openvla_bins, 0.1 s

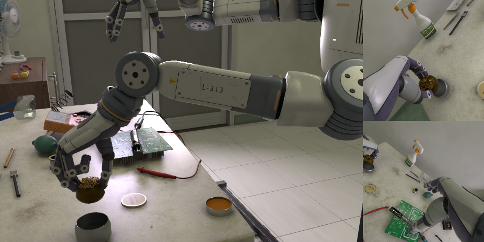R -105 -205 894, 2 95 31, -94 12 -32, 96, tips 15 -12 123, 21 106 124, 4 106 125, -13 107 122, -28 104 102. L -166 107 663, 1 95 31, 100 -2 4, 34, tips 15 -21 125, 24 -70 126, 6 -70 125, -10 -41 64, -21 -40 58. Camera 1147, -2 -95 -31

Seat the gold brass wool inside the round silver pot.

128 128 128 128 128 128 255 128 128 128 128 128 128 128 128 128 128 128 128 128 128 128 128 128 128 128 128 128 49 128 128 128 128 128 128 128 128 128 128 128 128 128 129 129
